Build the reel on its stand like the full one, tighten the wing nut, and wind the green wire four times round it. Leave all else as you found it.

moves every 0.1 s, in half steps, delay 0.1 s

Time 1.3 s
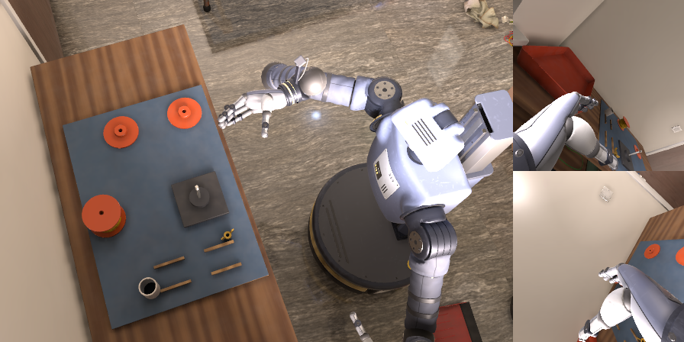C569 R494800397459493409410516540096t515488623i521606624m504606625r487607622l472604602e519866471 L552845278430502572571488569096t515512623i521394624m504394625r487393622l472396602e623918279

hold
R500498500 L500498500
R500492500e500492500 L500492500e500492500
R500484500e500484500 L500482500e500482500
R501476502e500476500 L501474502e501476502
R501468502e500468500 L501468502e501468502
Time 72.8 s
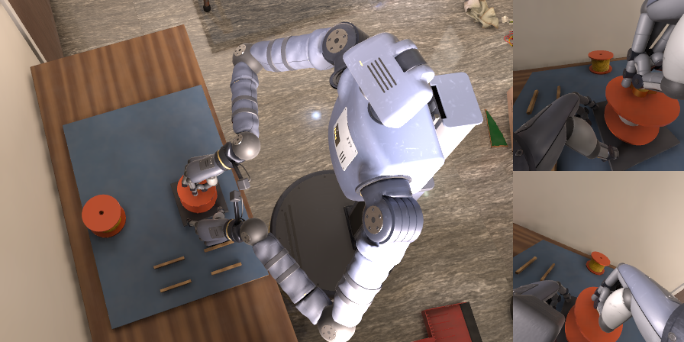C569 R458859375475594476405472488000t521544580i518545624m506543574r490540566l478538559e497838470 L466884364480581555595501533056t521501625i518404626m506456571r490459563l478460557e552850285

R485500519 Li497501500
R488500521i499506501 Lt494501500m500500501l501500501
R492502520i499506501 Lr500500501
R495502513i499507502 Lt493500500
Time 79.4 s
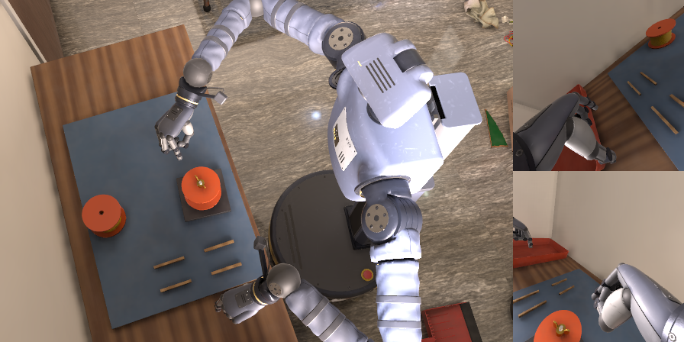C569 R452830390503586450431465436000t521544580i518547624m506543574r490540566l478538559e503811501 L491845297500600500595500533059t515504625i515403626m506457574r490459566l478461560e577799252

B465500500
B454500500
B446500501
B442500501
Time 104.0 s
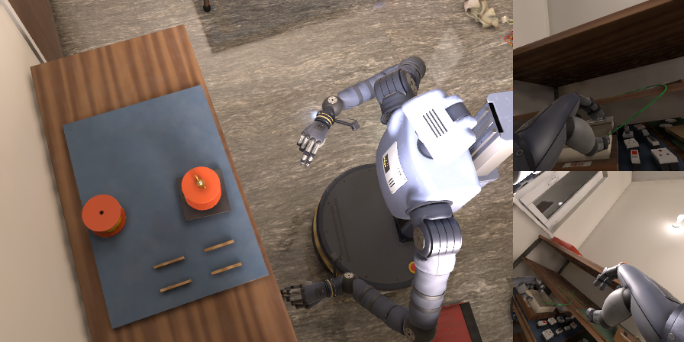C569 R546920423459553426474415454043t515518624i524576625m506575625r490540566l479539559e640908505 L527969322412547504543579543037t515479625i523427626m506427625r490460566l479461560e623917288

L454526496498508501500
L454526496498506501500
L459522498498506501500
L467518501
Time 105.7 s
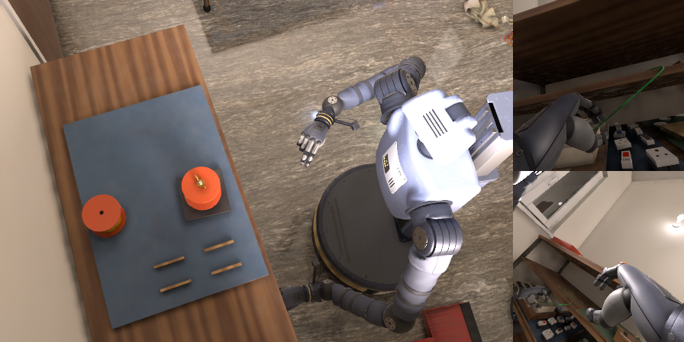C569 R546920423459553426474415454043t515518624i524576625m506575625r490540566l479539559e640908505 L511977322411546508545580540017t515470625i523439626m506436626r490460566l479461560e612921296

Lt500495500i500507500m500505500
Lt500495500i500507500m500505500
Lt500495500i500506499m500505500
Lt500495500m500505500
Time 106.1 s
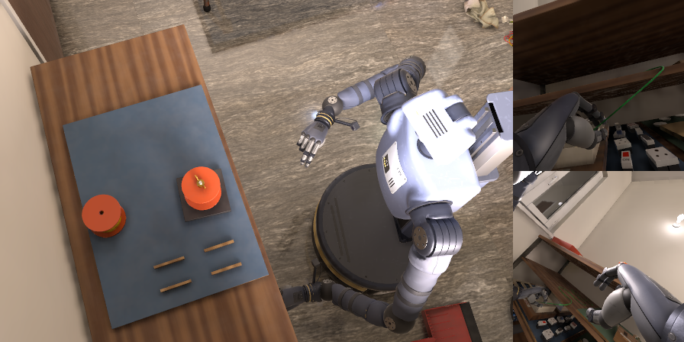C569 R546920423459553426474415454043t515518624i524576625m506575625r490540566l479539559e640908505 L511977322411546508545580540005t515464625i524447626m506442626r490460566l479461560e612921296

Lt500495500m500506500
Lt500494500m500506500
Lt500498499i500501500m500501499
Lt501491497i499505499m500504498r500499499l500500498
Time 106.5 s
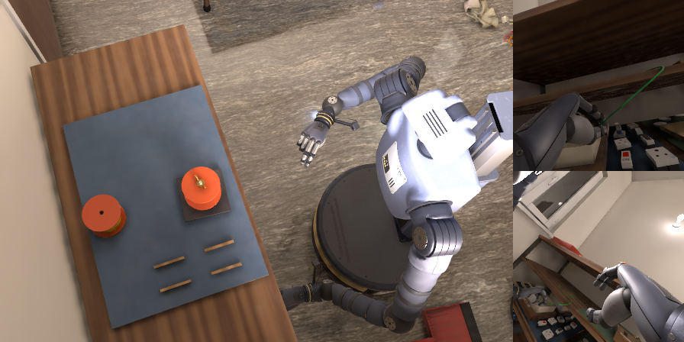C569 R546920423459553426474415454043t515518624i524576625m506575625r490540566l479539559e640908505 L511977322411546508545580540000t515459625i524449626m506449626r490460566l479461560e612921296

Lt501484493i498508497m500507496r500500497
Lt502479491i497511495m499510495l501500497
Li497511495r500500497
Lr500500497l501499497
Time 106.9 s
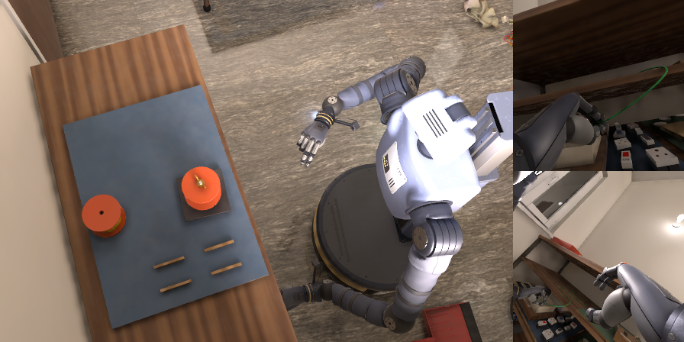C569 R546920423459553426474415454043t515518624i524576625m506575625r490540566l479539559e640908505 L511977322411546508545580540000t515455623i524451625m505451624r490460563l479461557e612921296

Li496510496r500500497
Lm501507496r500500497l500500498
Ll500500498
Lt502492496i499504498m501502498r499500500l501500500
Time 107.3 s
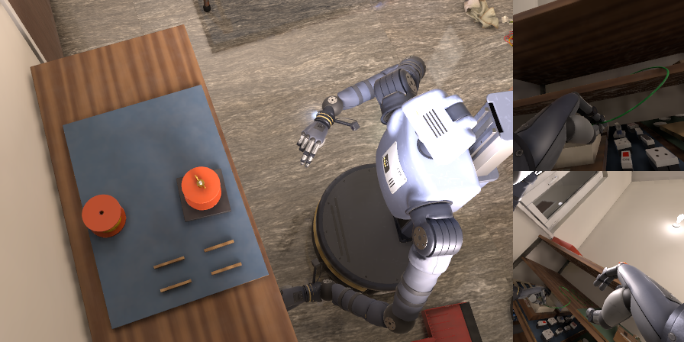C569 R546920423459553426474415454043t515518624i524576625m506575625r490540566l479539559e640908505 L511977322411546508545580540000t515453622i523451625m506451624r490460560l479460554e612921296

Lt501505500i500495499m501493500r500500502l500500502
Lt500514502i501489501m501487501r500499505
Lt500515503i500488501l501502503
Li500492500r500499503l500501503
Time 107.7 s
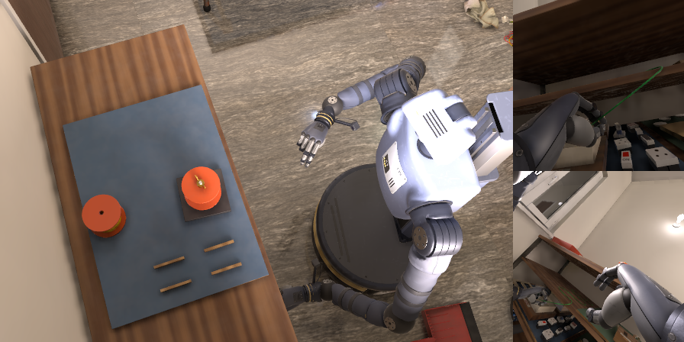C569 R546920423459553426474415454043t515518624i524576625m506575625r490540566l479539559e640908505 L511977322411546508545580540008t515463624i524441626m507440624r490460564l479460557e612921296

Lm500497501r500500502
Lt500502500
Ll500500501
hold
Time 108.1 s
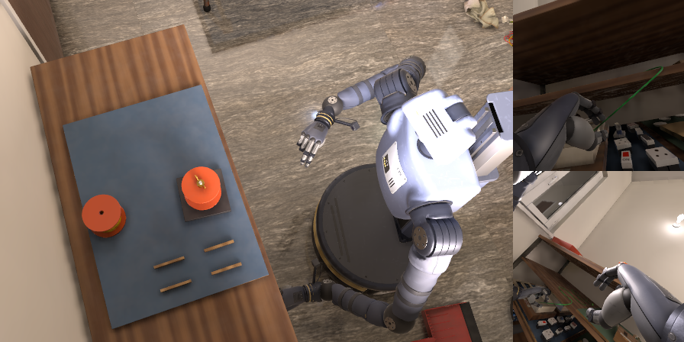C569 R546920423459553426474415454043t515518624i524576625m506575625r490540566l479539559e640908505 L511977322411546508545580540016t515469625i524438625m507437625r490460566l478461559e612921296

hold
hold
hold
hold
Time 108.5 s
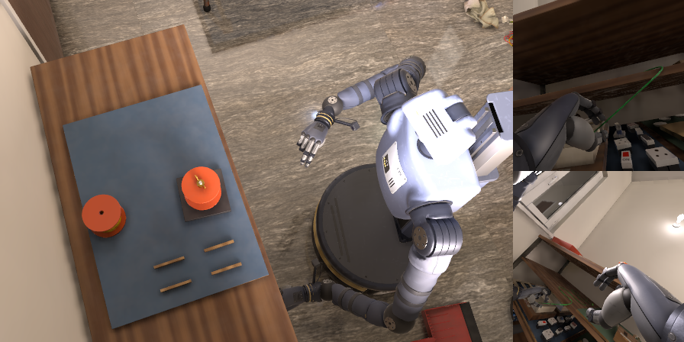C569 R546920423459553426474415454043t515518624i524576625m506575625r490540566l479539559e640908505 L511977322411546508545580540016t515469625i524438625m507437625r490460566l478461559e612921296

hold
L504498500
L509496500
hold
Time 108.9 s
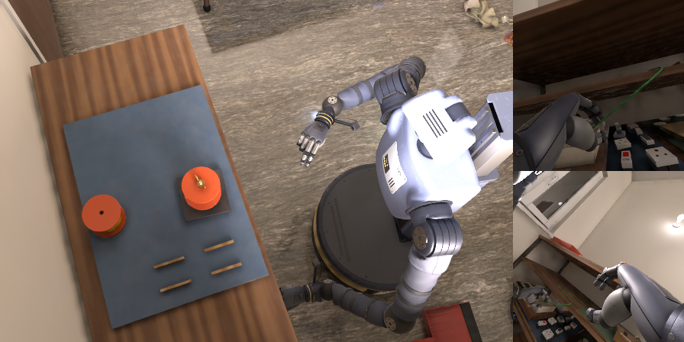C569 R546920423459553426474415454043t515518624i524576625m506575625r490540566l479539559e640908505 L512977322411546508545580540016t515469625i524438625m507437625r490460566l478461559e612921295

hold
hold
hold
hold
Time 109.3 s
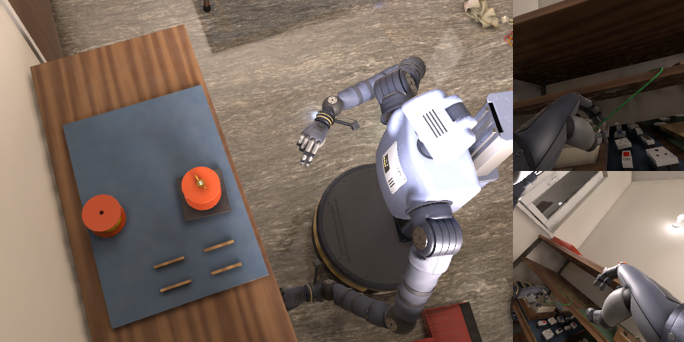C569 R546920423459553426474415454043t515518624i524576625m506575625r490540566l479539559e640908505 L512977322411546508545580540016t515469625i524438625m507437625r490460566l478461559e612921295

hold
hold
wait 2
L502498499t500494500i500504500m500505500
L504498498
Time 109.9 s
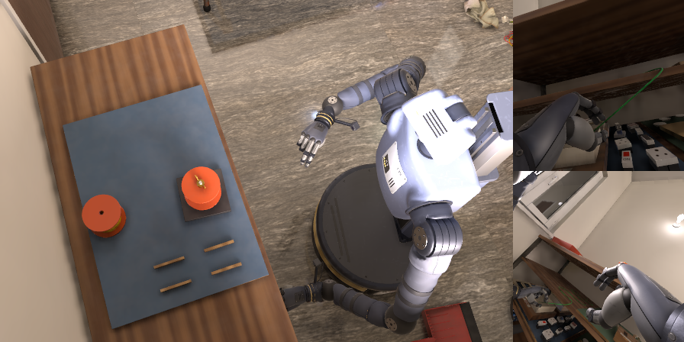C569 R546920423459553426474415454043t515518624i524576625m506575625r490540566l479539559e640908505 L512977322411546508545580540015t515468625i524439625m507438626r490460566l478461559e613921295

Li500504500m500506500
Lt500495500i500505500m500506500
Lt500495500m500506500
Lt500495500i500505500m500506500
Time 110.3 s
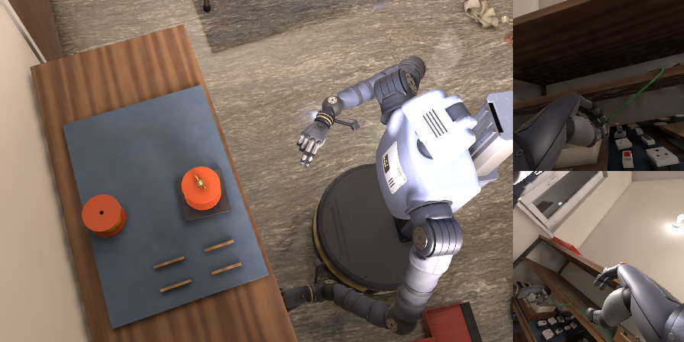C569 R546920423459553426474415454043t515518624i524576625m506575625r490540566l479539559e640908505 L513977322411546508545580540001t515461625i524444625m507446626r490460566l478461559e613921295

Lt500494500i500505500m500506500
Lt500493500i500505500m500507500
Li500506499m499506499
Lt500495498i499503499
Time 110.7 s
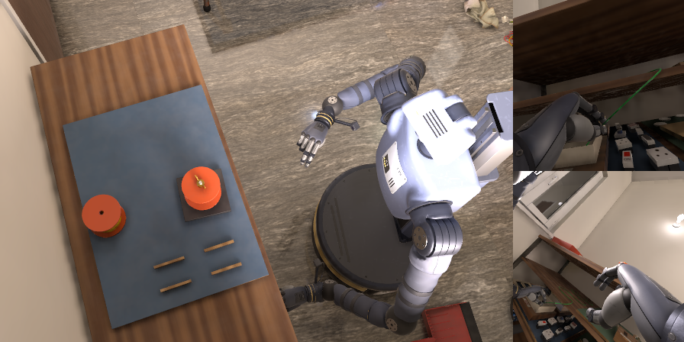C569 R546920423459553426474415454043t515518624i524576625m506575625r490540566l479539559e640908505 L513977322411546508545580540000t515460626i525448626m507449628r490460566l478461559e613921295

Lt501484495i497508497m498508495r500500499l500499499
Lt502476491i496511496m498512493r500500497l501500497
Lt503472489i496513495m498514492l501499497
Lr500500497
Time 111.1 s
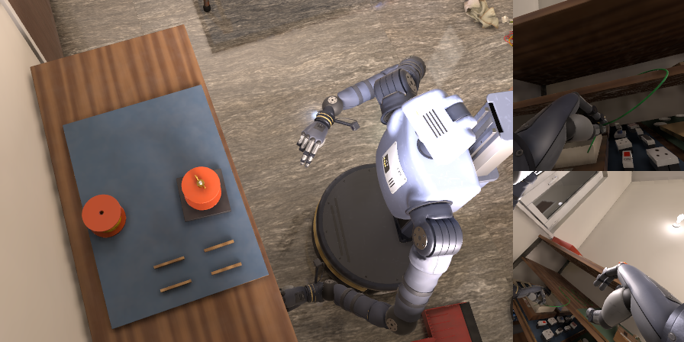C569 R546920423459553426474415454043t515518624i524576625m506575625r490540566l479539559e640908505 L513977322411546508545580540000t514457625i524449626m504452626r490460563l479461557e613921295

Lm501512493r500500497l501499498
Lt503474490l500500498
Lr500500497l500500498
L503500501l500500498
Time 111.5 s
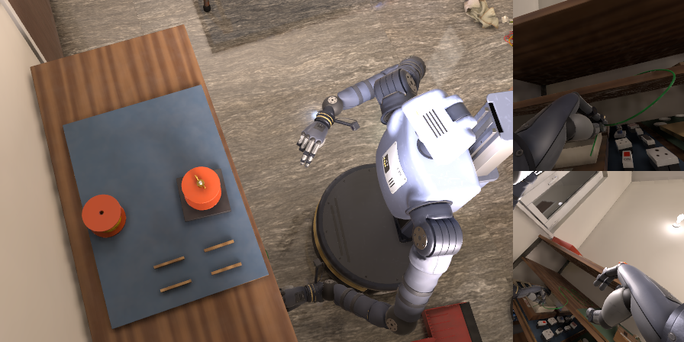C569 R546920423459553426474415454043t515518624i524576625m506575625r490540566l479539559e640908505 L513977322411546508545580540000t515456625i524449626m507452626r491460560l479460554e613921295

L513500505r499500497l500499498
L527498509l500499498
L540498514501500497500r500499498l500499498
L549496514501500493500
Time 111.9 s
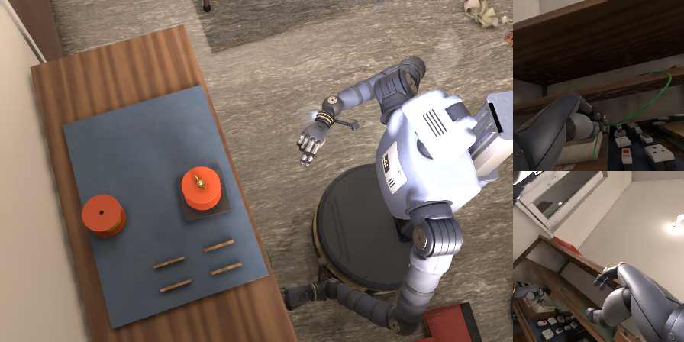C569 R546920423459553426474415454043t515518624i524576625m506575625r490540566l479539559e640908505 L518976324412547508546579540000t516456625i524449626m507452626r490459557l478459552e616921293

L554490509499500485500l500499499
L551482504497500477500r499499499
L549480500497502470500
L547480501496502469500r499499499e528456453
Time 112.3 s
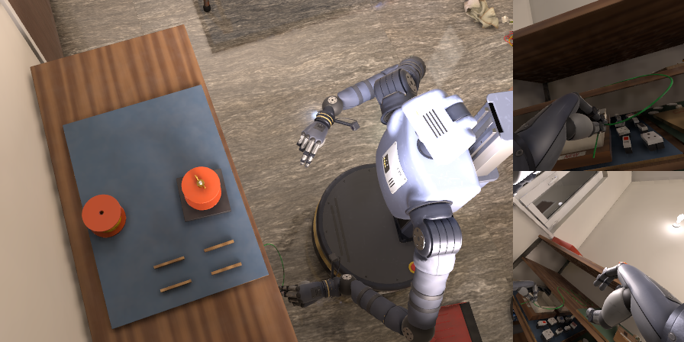C569 R546920423459553426474415454043t515518624i524576625m506575625r490540566l479539559e640908505 L530974325421561508559571539000t516456625i524449626m507452626r490458556l478458551e626914285

L538482501497500475500r500499499
L527488500498500483500
L513492500500502491500
Lr500499500
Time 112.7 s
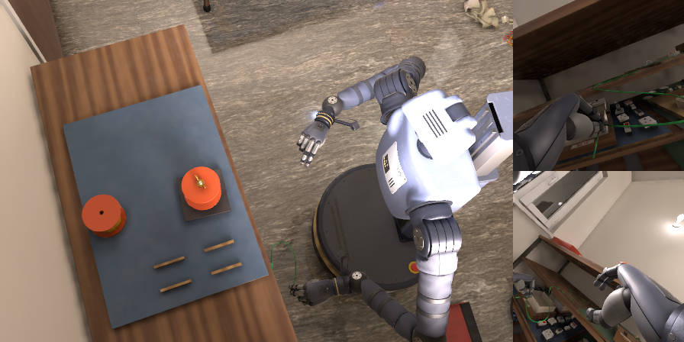C569 R546920423459553426474415454043t515518624i524576625m506575625r490540566l479539559e640908505 L537971325431572507568563537000t516456625i524449626m507452626r490457556l478458551e629908279

L500500500500500500500
hold
hold
hold
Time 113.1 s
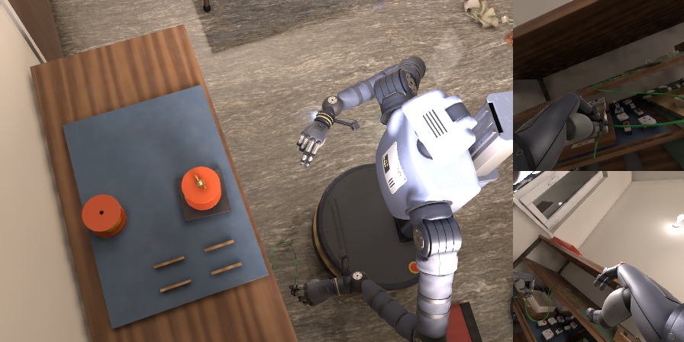C569 R546920423459553426474415454043t515518624i524576625m506575625r490540566l479539559e640908505 L537971325431572507568563537000t516456625i524449626m507452626r490457556l478458551e629908279

hold
hold
L500498500
R500494500e502492499 L500494500e500492500
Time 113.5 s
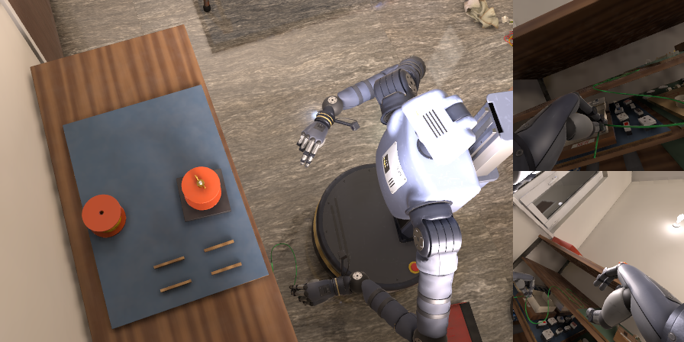C569 R546920423459553426474415454043t515518624i524576625m506575625r490540566l479539559e640908505 L537971325431572507568563537000t516456625i524449626m507452626r490457556l478458551e629908279

R500484500e502484499 L500486500e500484500
R500476500e502476499 L500476500e500476500
R500468500e500468500 L500468500e500468500
R500460500e500460500 L500460500e500460500
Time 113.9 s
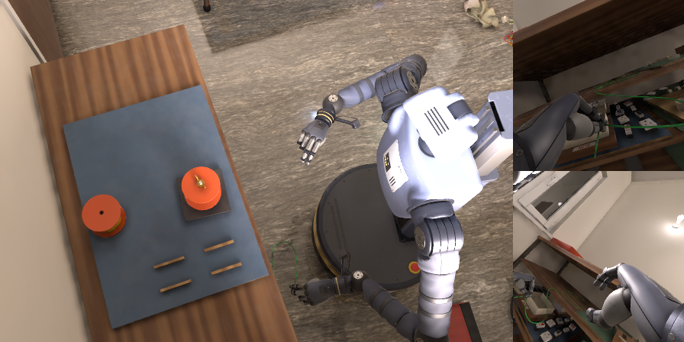C569 R546914423459553426474415454043t515518624i524576625m506575625r490540566l479539559e640903505 L537966325431572507568563537000t516456625i524449626m507452626r490457556l478458551e629903279

R500454500e501456502 L500454500e501456497
R500446500e498454505 L500446500e502452495
R500452500e500456504 L500452500e501456497
R500460500e500458500 L500460500e500460500
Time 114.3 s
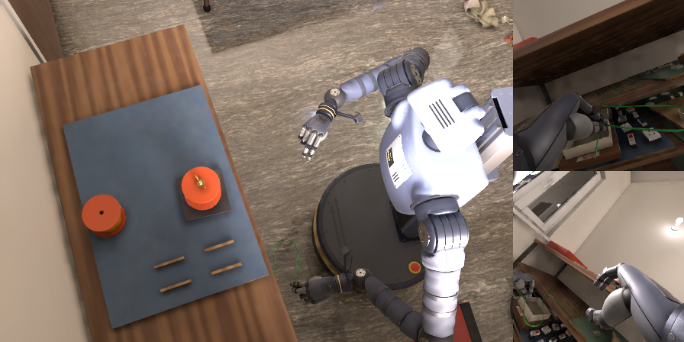C569 R546903423459553426474415454043t515518624i524576625m506575625r490540566l479539559e639893506 L537955325431572507568563537000t516456625i524449626m507452626r490457556l478458551e629893279

R500460500e500458500 L500458500e500458500
R500456500e500458500 L500456500e500456500
R500456500e502458499 L500458500e500458500
R500460500e502460499 L500462500e500460500
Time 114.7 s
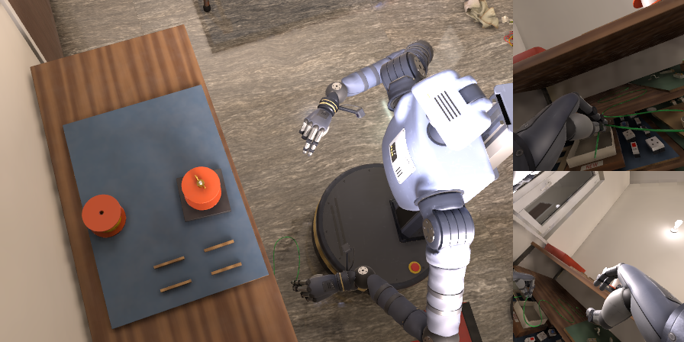C569 R546894423459553426474415454043t515518624i524576625m506575625r490540566l479539559e639884506 L537946325431572507568563537000t516456625i524449626m507452626r490457556l478458551e629883279

R500460500e500460500 L500460500e500460500
R500462500e502460499 L500460500e500460500
R500460500e500458500 L500458500e500458500
R500458500e500458500 L500458500e500458500
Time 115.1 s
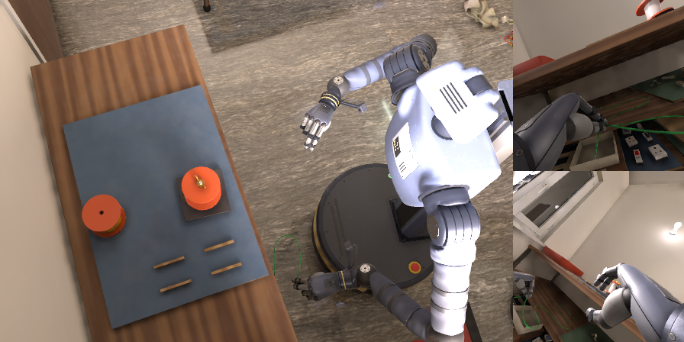C569 R546885423459553426474415454043t515518624i524576625m506575625r490540566l479539559e639875506 L537937325431572507568563537000t516456625i524449626m507452626r490457556l478458551e629874279

R500460500e502458499 L500460500e500458500
R500460500e502458499 L500460500e500458500
R500458500e502458499 L500458500e500458500
R500458500e502458499 L500458500e500458500
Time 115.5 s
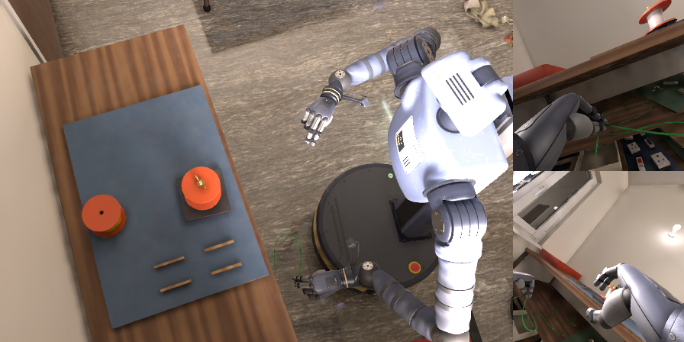C569 R546876423459553426474415454043t515518624i524576625m506575625r490540566l479539559e639865506 L537928325431572507568563537000t516456625i524449626m507452626r490457556l478458551e629865279

R500456500e500458500 L500456500e500458500
R500456500e501458502 L500456500e502458499
R500458500e501458502 L500458500e500458500
R500460500e500458500 L501460502e500458500
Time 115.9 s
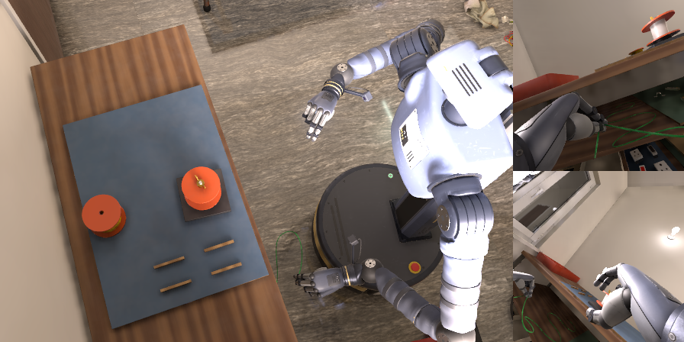C569 R546866423459553426474415454043t515518624i524576625m506575625r490540566l479539559e639856506 L537918325431572507568563537000t516456625i524449626m507452626r490457556l478458551e629856279

R500460500e502458499 L500460500e500460500
R500460500e502460499 L500460500e500460500
R500464500e501460497 L500464500e500462500
R500470500e502462495 L500470500e497464504
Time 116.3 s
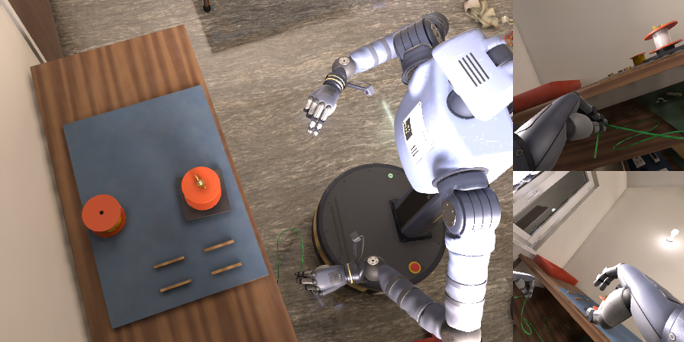C569 R546858423459553426474415454043t515518624i524576625m506575625r490540566l479539559e639847506 L537909325431572507568563537000t516456625i524449626m507452626r490457556l478458551e629847279

R500478500e502472495 L500478500e499474503
R500488500e501486497 L500488500e501486502
Re500496500
hold
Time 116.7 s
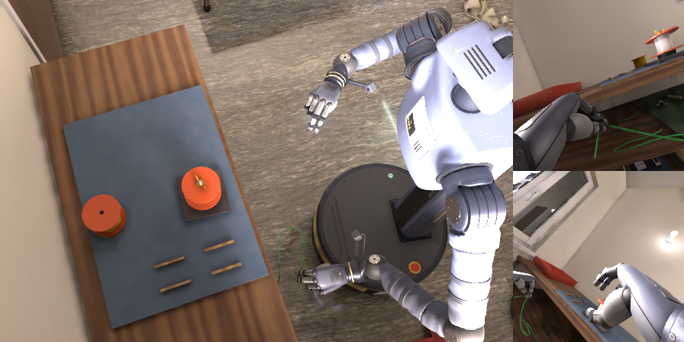C569 R546855423459553426474415454043t515518624i524576625m506575625r490540566l479539559e640843505 L537907325431572507568563537000t516456625i524449626m507452626r490457556l478458551e629843280

hold
hold
hold
hold
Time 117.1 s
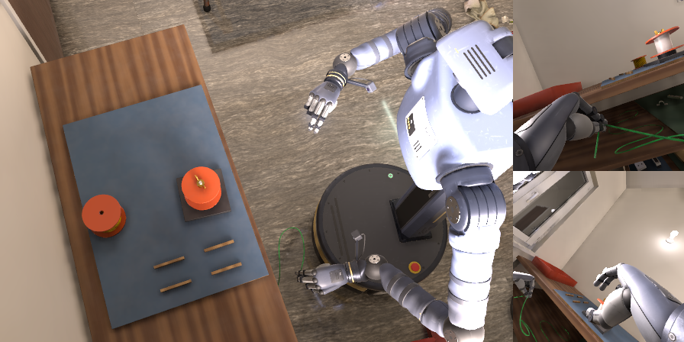C569 R546855423459553426474415454043t515518624i524576625m506575625r490540566l479539559e640843505 L537906325431572507568563537000t516456625i524449626m507452626r490457556l478458551e629843279

hold
L498490496499500494500
L499482494497500486500
L499472489497500477500
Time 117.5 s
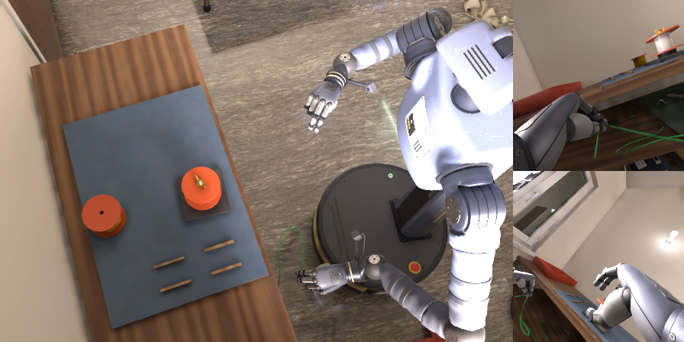C569 R546855423459553426474415454043t515518624i524576625m506575625r490540566l479539559e640843505 L537905324434575506572559537000t516456625i524449626m507452626r490457556l478458551e629841278

L499464485497502470500
L497460486497502468500
L498462487497500468500
L498462487496502469500
